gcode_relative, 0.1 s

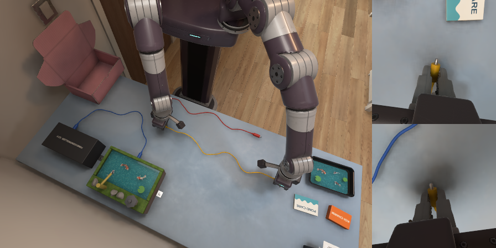R 426 48 40, -2 -9 -100, -100 -2 2, 12. L 456 575 41, 1 18 -98, 99 -11 -1, 12. Base. Camera 712 283 827, -38 -17 -91, -40 91 0

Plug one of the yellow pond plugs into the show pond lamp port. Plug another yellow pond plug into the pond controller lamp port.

T1 G91 G1 X3.3 Y-13.9 Z7.6 A0.1 B1.0 C4.0 S0.3
T2 G91 G1 X2.0 Y-23.7 Z6.6 A-0.2 B0.9 C-3.5 S0.5
